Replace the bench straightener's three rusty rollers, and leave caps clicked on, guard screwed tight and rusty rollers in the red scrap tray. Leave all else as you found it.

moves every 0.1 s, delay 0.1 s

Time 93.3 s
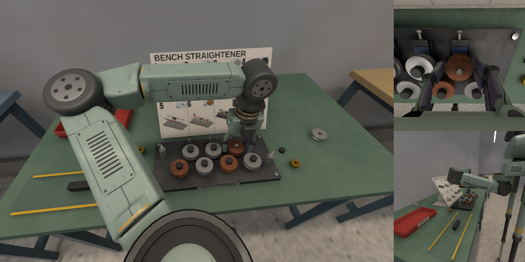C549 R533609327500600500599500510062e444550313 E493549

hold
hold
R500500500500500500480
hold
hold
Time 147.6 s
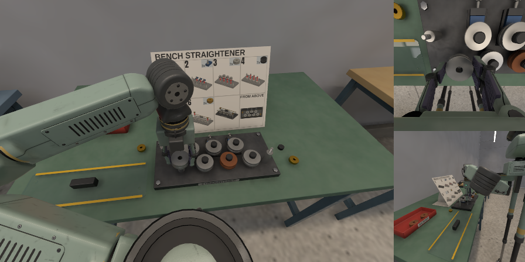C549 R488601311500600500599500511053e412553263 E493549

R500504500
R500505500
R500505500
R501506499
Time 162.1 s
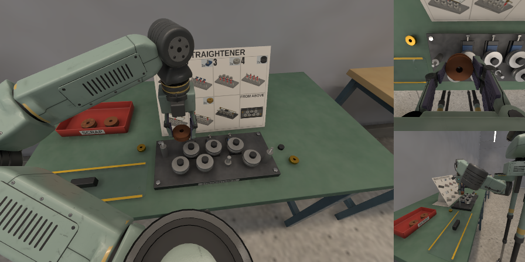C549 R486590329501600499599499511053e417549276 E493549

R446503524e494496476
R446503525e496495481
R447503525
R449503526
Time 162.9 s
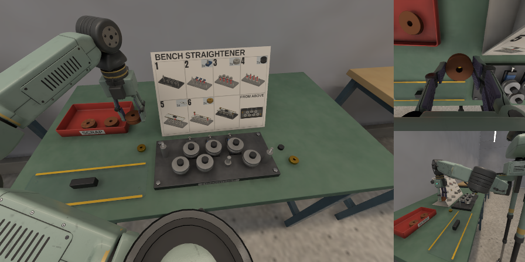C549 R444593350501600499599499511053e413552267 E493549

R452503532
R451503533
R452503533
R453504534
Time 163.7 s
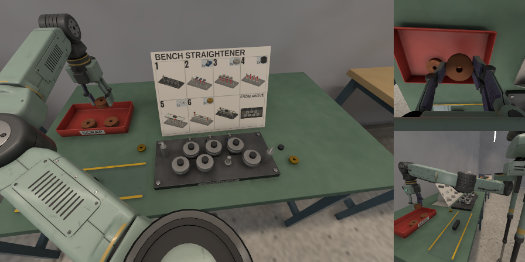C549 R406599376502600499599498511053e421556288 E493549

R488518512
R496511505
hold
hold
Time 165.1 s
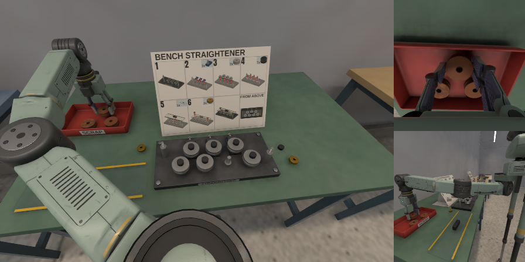C549 R401615381501600500599499511053e422565294 E493549

hold
R501501500
hold
hold
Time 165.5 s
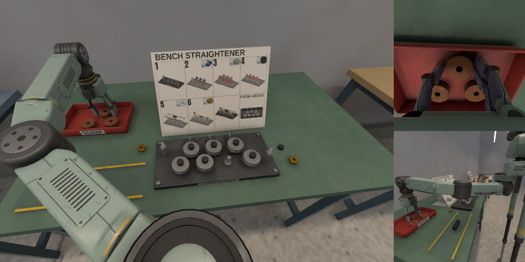C549 R401617381501600500599499511064e422566293 E493549

hold
R500490500
R500479500501500500504
R500468501505504500500
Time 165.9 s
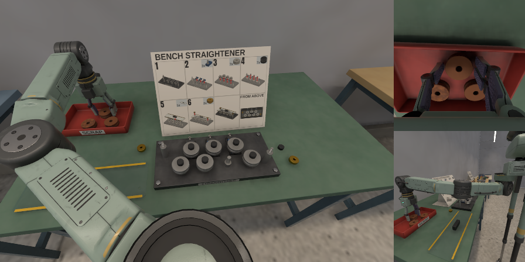C549 R401613381500600501599499511064e422564293 E493549

R501465501510508500500
R503463504515511501500
R505464506517512500500
R508465510518513499500
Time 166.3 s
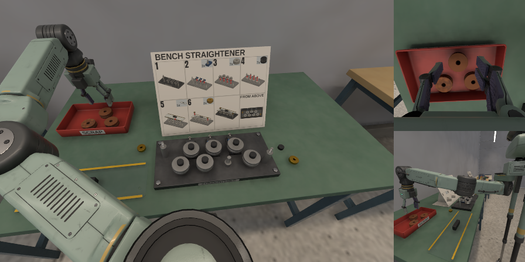C549 R402601382500599516600500499068e419560287 E493549

R511466513518514498500
R515468515519514497500
R517471517519513496500
R520474520518513495500
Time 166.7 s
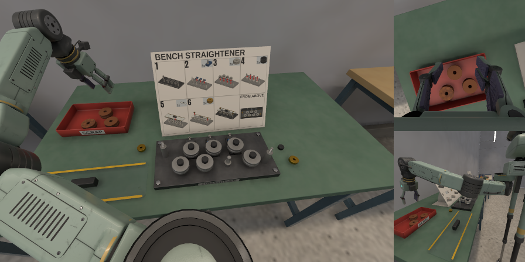C549 R407587387508592539598499480068e416559279 E493549

R522477522518514495500
R524479523518514494500
R523480523518513493500
R524481523517513492500
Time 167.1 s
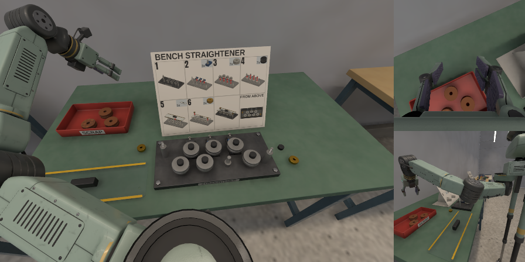C549 R417577397527576559591500460068e414566279 E493549

R524483523516513492500
R521488519513511492500
R516493515510509493500
R509497508507505496500
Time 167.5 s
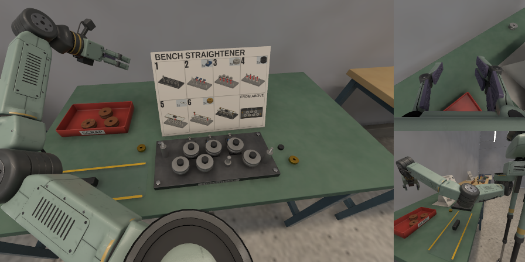C549 R425571405544561566584499445068e416573284 E493549

R503499503
hold
hold
R501496494496497502500
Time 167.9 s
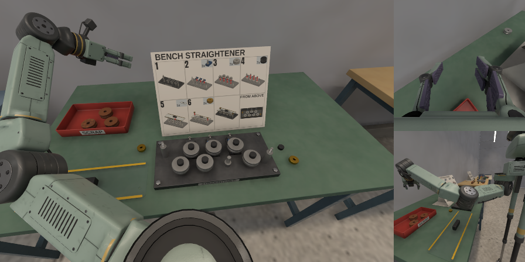C549 R426571405546558568583500444068e416574284 E493549

R503493485493493504500
R507492474489489506500e492482478
R508496466487486507500
R509499462485485507500
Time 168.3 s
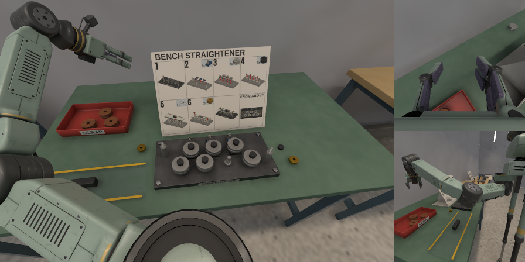C549 R428569398534568565589499454068e414570279 E493549

R509501462484485506500
R510502461483485505500
R510503460483485505500
R509503461483485503500
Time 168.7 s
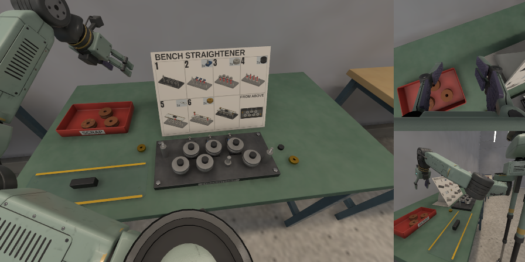C549 R432569382515583554597499475068e412558269 E493549

R510503461483485502500
R511503461483485501500
R510503461482485501500
R510503461482485500500
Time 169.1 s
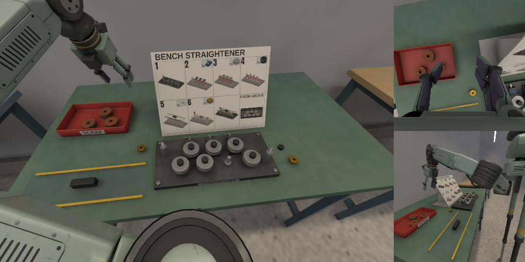C549 R436571366502593536600500496068e414547263 E493549

R511503461482485498500
R511505461483485497500
R510507464483486497500
R508509472486488497500
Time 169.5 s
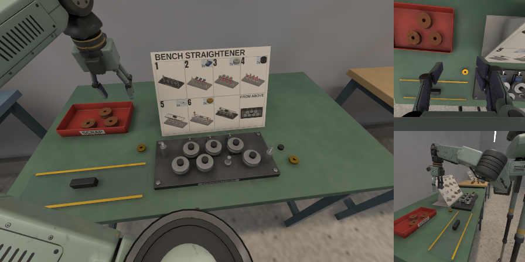C549 R440573350498599513598500518068e416539260 E493549

R506510481489491497500
R503507491
hold
hold
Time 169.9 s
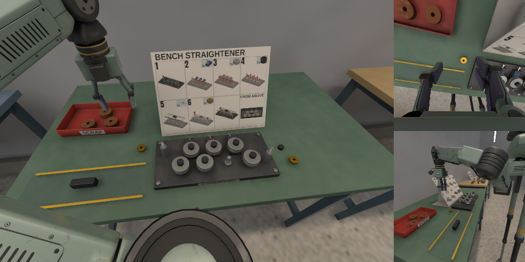C549 R442576343500600501596500528068e417538259 E493549

R500499500
hold
Re497509504
R500500500e495515506
Re496512505
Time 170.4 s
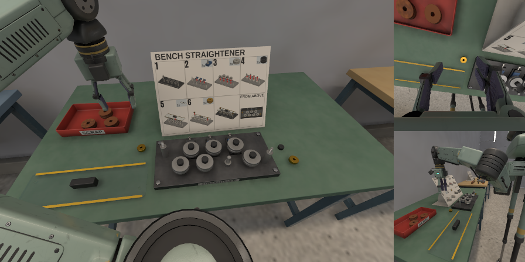C549 R442575343500600500596499528068e416540260 E493549

hold
hold
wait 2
B500499500
R500500500500499500500 B500496500
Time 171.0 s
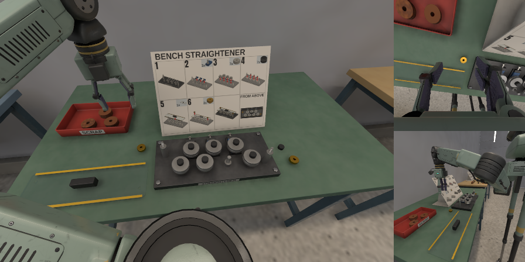C549 R442575343500600500596500528068e416541261 E493549

B500492500
B500488500
B500485500
B500481500
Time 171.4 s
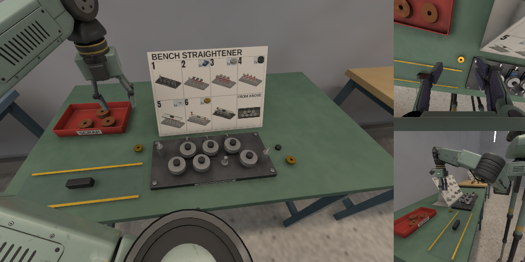C549 R442575343500600500596499529068e416541261 E493549

B500477500
B500474500
B500471500
B500468500
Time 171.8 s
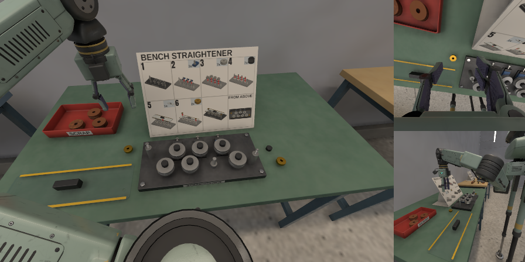C549 R442575343500600500596499529068e414541261 E493549

B500465500
B500462500
B500460500
B500458500
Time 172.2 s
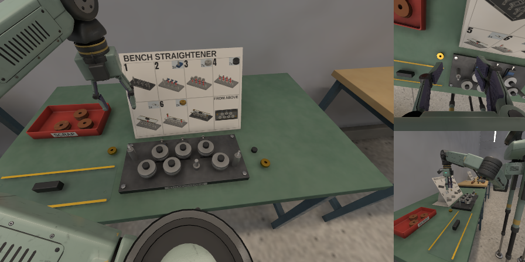C549 R442575343500600500596499529068e416541261 E493549

B500457500
B501456500
B501454500
B500452500
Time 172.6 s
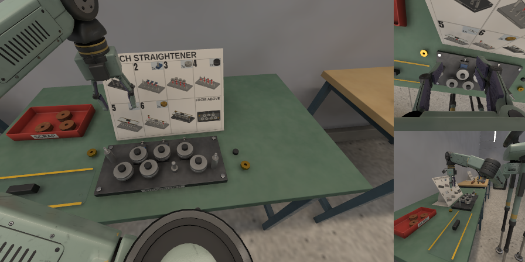C549 R442575343501600500596499529068e416541261 E493549

B500452500
B500453500
B500452500
B500453500
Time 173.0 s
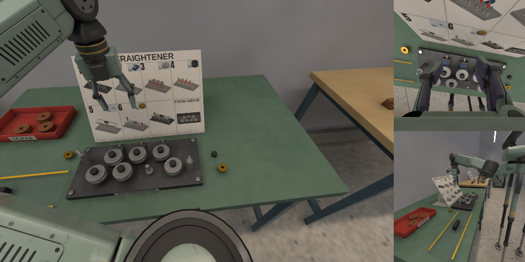C549 R442575343500600500596500529068e413541261 E493549

B500454500
B500454500
B500455500
B500457500
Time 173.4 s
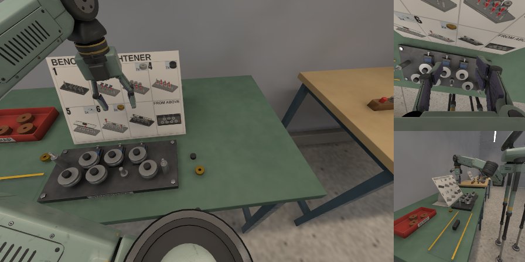C549 R442575343500600500596500529068e416541261 E493549

B500460500
B500462499
B500464500
B500466500
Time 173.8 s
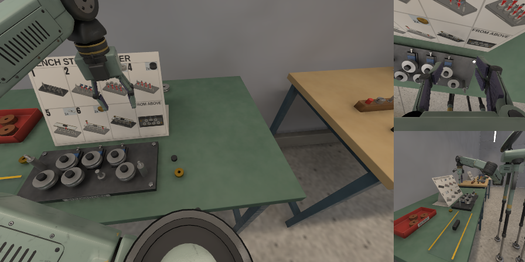C549 R442575343500600500596499529068e414541261 E493549

B500470500
B500473500
B500476500
B501479500
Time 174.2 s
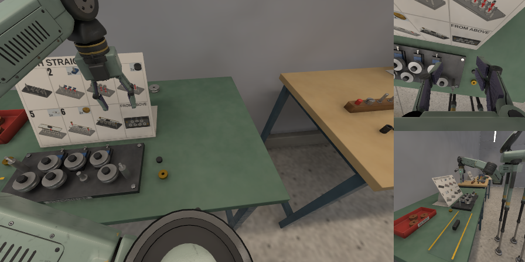C549 R442575343500600500596500529068e416541261 E493549

B501483500
B500487500
B499491500
B500495500
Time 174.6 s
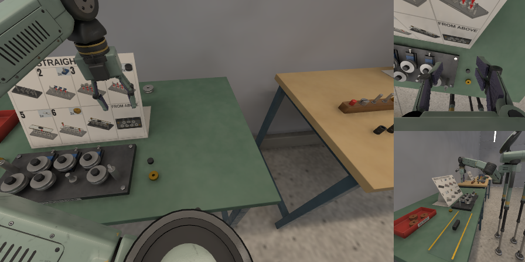C549 R442575343500600500596500529068e415541261 E493549

hold
hold
hold
hold
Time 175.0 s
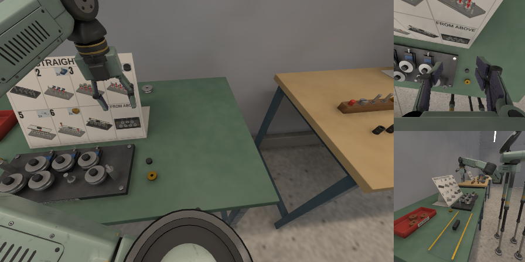C549 R442575343500600500596500529068e416541261 E493549

R504491502501498500500
R509484507503496501500
R521482516505493502500
R532489524506491503500
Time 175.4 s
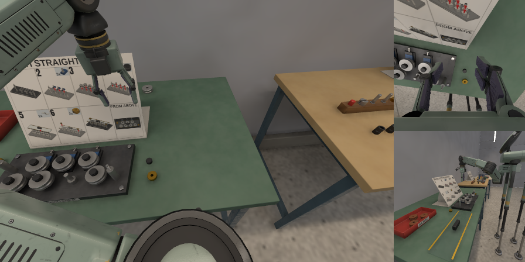C549 R444571345499600503595499532068e417539262 E493549

R540497532507489503500
R541505536507489503500e513496535
R538511539507488503500e512506541
R535515542508488504500e514508542
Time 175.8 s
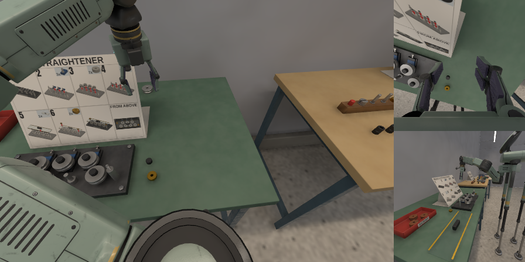C549 R460571358494599512589500546068e422534272 E493549

R529518544508489505500e516513544
R524519546508489505500e519512543
R517521550507488504500e522509540
R509521551507488505500e524505535
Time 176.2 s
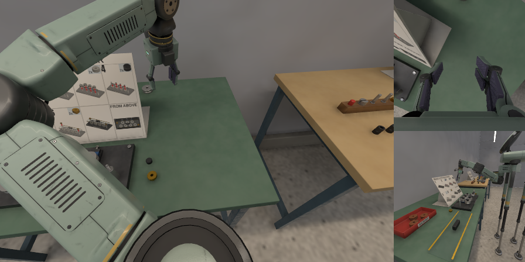C549 R472579379484597520578500562068e432539294 E493549

R501521552507489506500e524507534
R493521551507489506500
R484520550507489506500
R477520548507489506500
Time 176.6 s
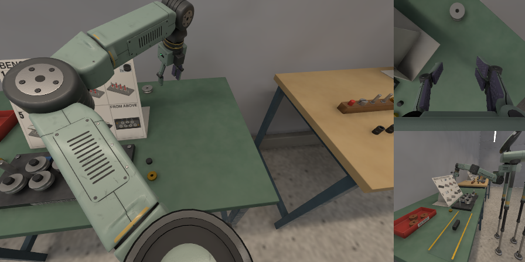C549 R472587398474594524568500573068e440541305 E493549

R471519545506489507500
R467519543506488507500
R464520540505488507500
R463522537505489507500
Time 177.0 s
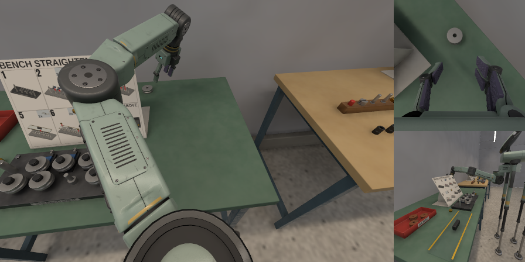C549 R459595418461588525554500584068e452549318 E493549

R463525532505489508500
R466527528505490508500
R476525518503493506500
R486520509502495504500
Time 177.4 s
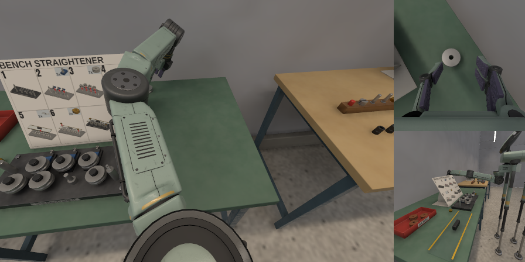C549 R447605429450583523542500591068e462558326 E493549

R493511503
R497505501501499502500
hold
hold
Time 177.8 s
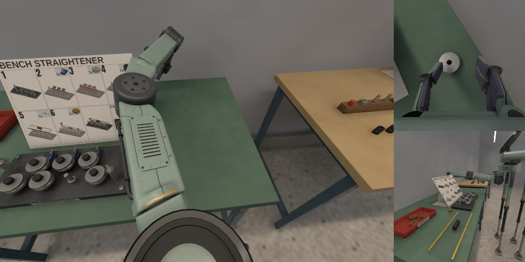C549 R445608430447582523539500592068e463560327 E493549

R491498496500495500500
R484497492500490500500
R480499491500487500500
R484503492500489500500
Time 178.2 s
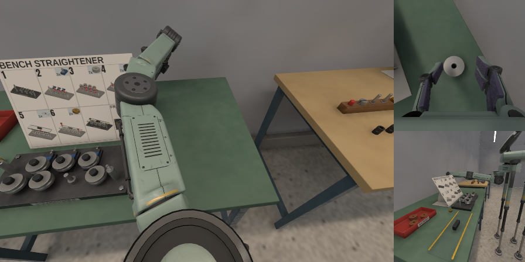C549 R441608428445582518531500595068e464560327 E493549

R490503495500493500500
hold
hold
R500505500
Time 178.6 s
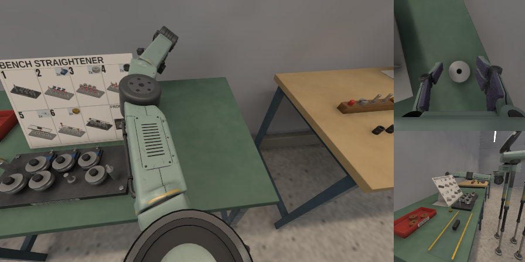C549 R437608427444582514523500597068e465561328 E493549

R500511500
R499516500
R500516500
R500512500
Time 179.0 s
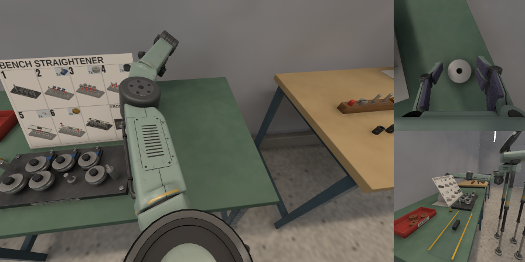C549 R437613426444582513523500597068e465563328 E493549

R500507500
hold
R500501500
R500500500500500500474
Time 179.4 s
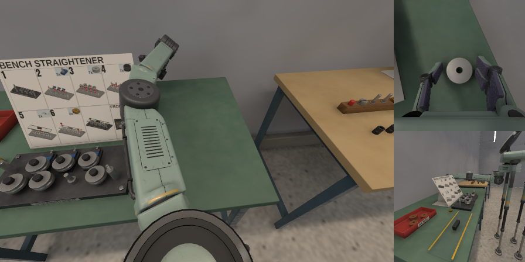C549 R437616426444582514523500597068e464564328 E493549

hold
hold
hold
hold
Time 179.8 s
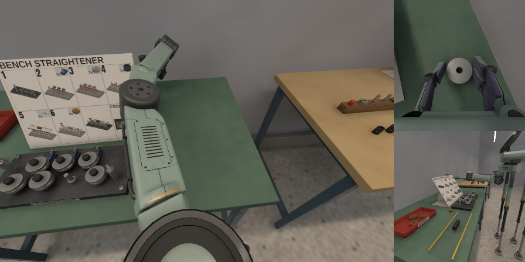C549 R437616426444582514523500597053e464564328 E493549

hold
hold
hold
hold
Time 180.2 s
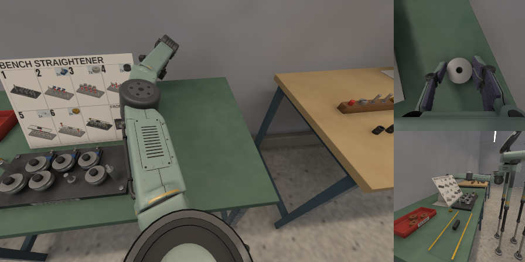C549 R437616426444582513523500597053e464564328 E493549

hold
R501491500500501500500
R503482498500503500500
R512475492500508500500
R524475483500514500500
